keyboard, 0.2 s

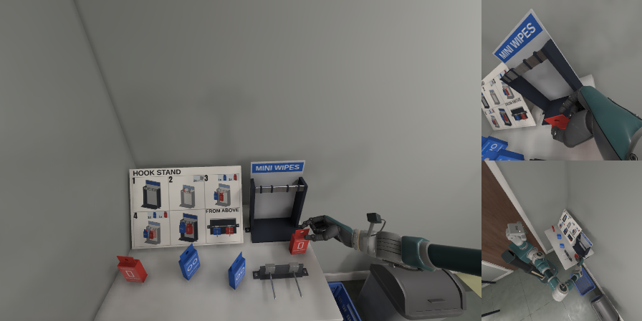R 221 501 378, -94 35 0, 4 12 99, 16, tips 15 25 124, 15 69 125, 6 43 74, -10 40 66, -22 39 60. Base. Head -24 30. Camera 612, 0 50 86, 100 0 0

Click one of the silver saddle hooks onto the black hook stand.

> d19 r8
